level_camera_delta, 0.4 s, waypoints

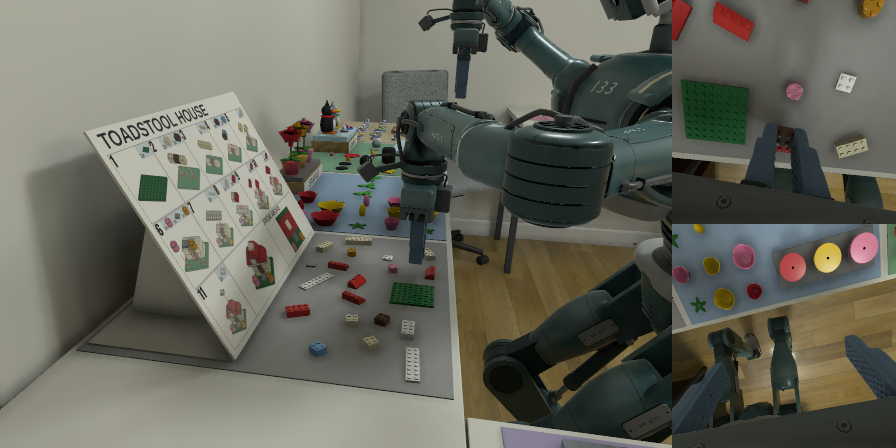R 266 105 1119, 0 100 0, 20 0 98, 110. L 134 324 747, 0 100 1, 29 -1 96, 15. Base. Camera 363, 0 35 94, 100 -1 0

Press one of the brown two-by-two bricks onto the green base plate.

R500500500 L489511435499490499486 B500500500
